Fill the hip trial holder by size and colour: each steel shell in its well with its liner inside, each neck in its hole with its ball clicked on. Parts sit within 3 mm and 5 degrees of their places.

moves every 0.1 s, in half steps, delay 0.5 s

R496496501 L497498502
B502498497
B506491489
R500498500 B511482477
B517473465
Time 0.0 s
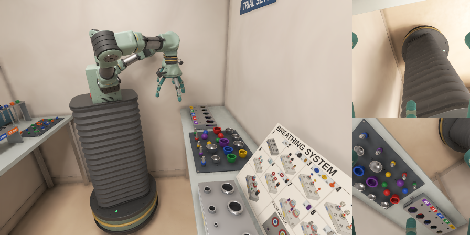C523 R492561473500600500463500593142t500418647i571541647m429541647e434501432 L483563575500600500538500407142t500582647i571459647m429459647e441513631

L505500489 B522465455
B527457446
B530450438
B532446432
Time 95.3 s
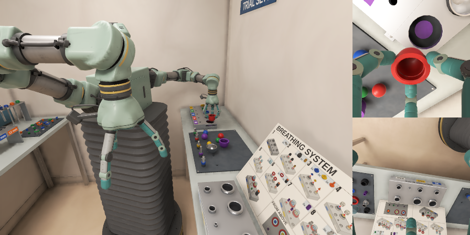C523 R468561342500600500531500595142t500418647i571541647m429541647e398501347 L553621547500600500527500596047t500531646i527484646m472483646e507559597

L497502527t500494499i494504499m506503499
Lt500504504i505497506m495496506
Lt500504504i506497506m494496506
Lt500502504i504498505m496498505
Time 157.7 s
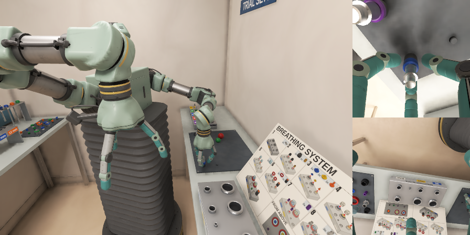C523 R468561342500600500531500595142t500418647i571541647m429541647e398501347 L525637439500600500600500507032t500524646i521488646m479488646e537578508

Lt500501500i501500500m504502500
Lt500497499i496503498m504502498
Lt500491496i488507494m510506494
Lt500488495i485508492m512507493
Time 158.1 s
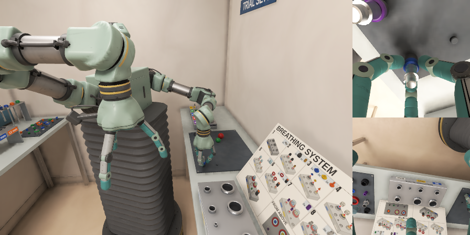C523 R468561342500600500531500595142t500418647i571541647m429541647e398501347 L525637439500600500600500507022t500519646i516491646m483490646e537578508

hold
L499494503i487508493
L499480503500498500500i488508493
L499460503500494500500
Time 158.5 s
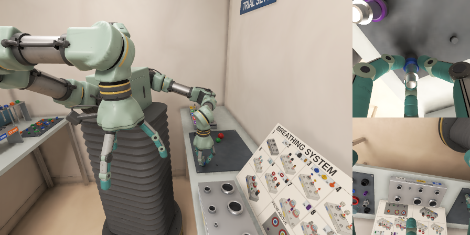C523 R468561342500600500531500595142t500418647i571541647m429541647e398501347 L525637439500600500600500507020t500518647i515491647m485491647e537578508

L498436508500490500500
L500422522500486500500
L502420552500484500500
L503428585500482500500
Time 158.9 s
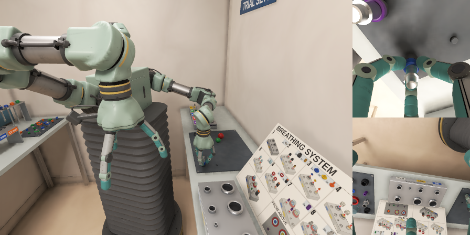C523 R468561342500600500531500595142t500418647i571541647m429541647e398501347 L525637439500600500600500507017t500516646i514491646m486492646e537578508

L505450613500480500500t500489494i487509492m512507493
L504472626500478500500t500488494i485510491m514509492
L505490630501478502500t500486493i483511490m516510491
L505496630501478502500i482511489m516510490
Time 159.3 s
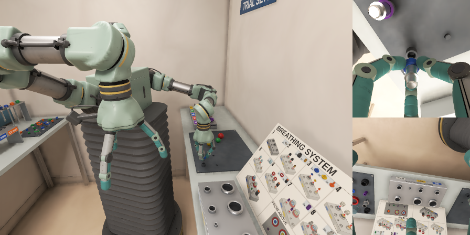C523 R468561342500600500531500595142t500418647i571541647m429541647e398501347 L525628440500600500599500512017t500516646i514491646m486492646e538572509

L505498630500480500500t500488494i485510491m514508492
L505498630500480500500t500490495i488508493m511507494
L506498632500480500500
L506498632501478502500
